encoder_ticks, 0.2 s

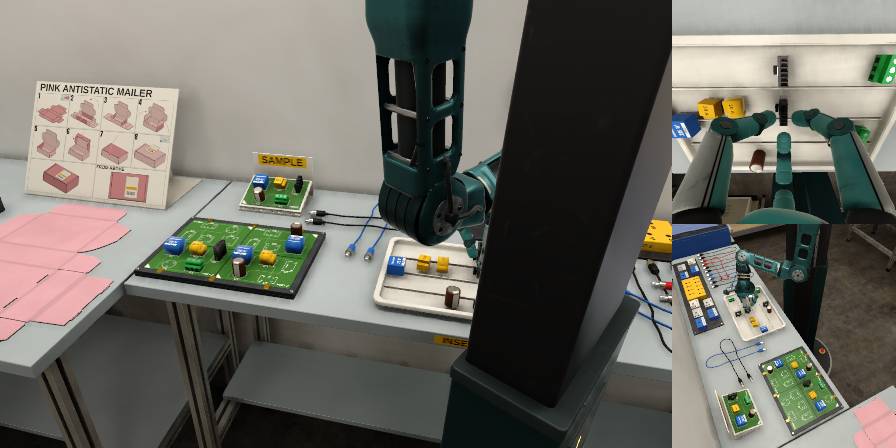R joints 102 -1 102 41 -105 90, 92 -293 57, 0 -1 -100, -100 3 0, 23, tips 0 -20 153, 17 10 153, -17 10 152. Torso joints 836. Base. Camera -211 431 534, 60 -64 -49, -73 -68 -1
3203,2042,3213,2517,852,3073,23,0,-20,153,17,10,153,-17,10,152,836,0,0,2048

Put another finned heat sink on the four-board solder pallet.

3201,2041,3196,2514,866,3062,20,0,-17,153,14,8,153,-15,9,152,836,0,0,2048
